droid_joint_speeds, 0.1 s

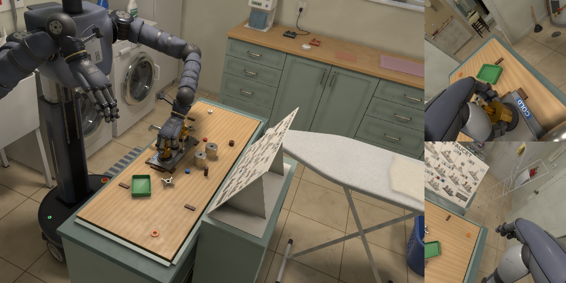R joints 83 57 -44 107 -109 103 -142, 528 -306 1259, 0 0 -100, 100 0 0, 96, tips 15 -12 123, 21 106 124, 4 106 125, -13 107 122, -28 104 102. L joints 74 30 -91 89 94 -48 -31, 520 8 935, 0 0 -100, -12 99 0, 33, tips 16 -23 124, 24 -70 125, 6 -71 126, -10 -42 57, -22 -41 51. Torso joints 761. Base. Camera 1194 -857 1774, -39 72 -58, 83 55 12

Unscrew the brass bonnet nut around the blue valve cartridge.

[0.01, 0.00, 0.00, 0.01, 0.00, 0.01, 0.01, 0.00, 0.000, 0.000, 0.000, 0.000, 0.000, 0.000, 0.000, 0.000, 0.000, 0.000, 0.000, 0.000, 0.000, 0.000, 0.000, 0.04, 0.14, -0.20, 0.56, -1.61, 0.22, 2.54, 0.81, 0.000, 0.000, 0.000, 0.000, 0.000, 0.000, 0.000, 0.000, 0.000, 0.000, 0.000, 0.000, 0.000, 0.000, 0.000, 0.000, 0.000, 0.000, 0.00]
